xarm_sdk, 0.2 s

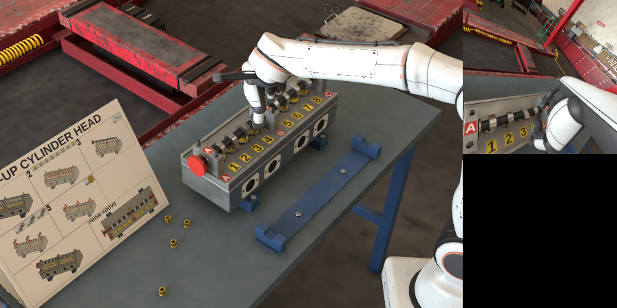R 502 -353 222, -1 -1 -100, 14 -99 1, 17, tips 24 39 154, 24 94 157, 9 61 105, -14 58 94, -31 55 84. Base. Camera 478 805 1178, 5 -73 -68, -100 -7 0
arm.set_servo_cartesian([501.7, -353.4, 221.8, 179.4, 0.4, 8.1])
arm.set_gripper_position(108)
arm.move_thumb(23.7, 39.2, 154.3)
arm.move_index(24.0, 94.1, 156.8)
arm.move_middle(8.6, 61.5, 105.1)
arm.move_ring(-13.9, 57.5, 93.6)
arm.move_little(-30.5, 55.3, 84.4)
base.move(0.0, 0.0, 0.0)

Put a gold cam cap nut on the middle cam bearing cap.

arm.set_servo_cartesian([536.3, -308.9, 219.3, 179.8, 0.0, 13.0])
arm.set_gripper_position(109)
arm.move_thumb(23.4, 38.6, 154.9)
arm.move_index(24.6, 93.5, 156.4)
arm.move_middle(8.6, 61.7, 105.5)
arm.move_ring(-13.9, 57.6, 92.9)
arm.move_little(-30.3, 55.5, 84.4)
base.move(0.1, -0.1, 0.0)
